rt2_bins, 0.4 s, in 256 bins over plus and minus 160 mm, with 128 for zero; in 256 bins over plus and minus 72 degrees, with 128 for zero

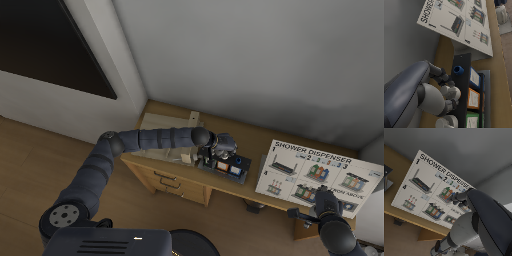R 430 -350 1142, 0 0 -100, 100 0 0, 96, tips 15 -12 123, 21 106 124, 4 106 125, -13 107 122, -28 104 102. L 549 -18 991, 0 1 -100, -61 79 1, 23, tips 16 -26 125, 24 -64 126, 6 -64 125, -10 -43 56, -22 -42 51. Base. Camera 157 -108 1995, 40 24 -89, 42 -90 -6

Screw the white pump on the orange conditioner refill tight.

0 128 128 128 128 128 128 0 128 128 128 128 128 128 128 128 128 128 128 128 128 128 128 128 127 127 127 128 128 183 127 147 133 130 115 132 128 120 131 128 128 128 128 128 128 128 128 128
